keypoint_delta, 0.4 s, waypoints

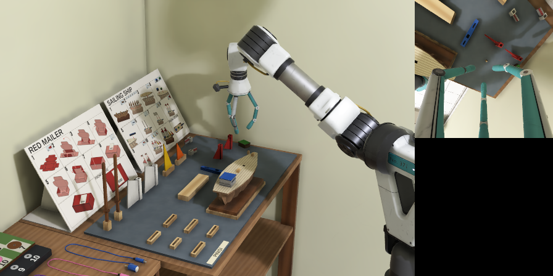R 129 947 2203, 5 99 10, 38 -11 92, 49, tips 0 -31 200, 26 15 200, -27 15 200. Base. Camera 1118, 0 41 91, 100 -1 0

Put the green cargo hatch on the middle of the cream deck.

R516541600503501510501496510t500500500i500500500m500500500 B500500500
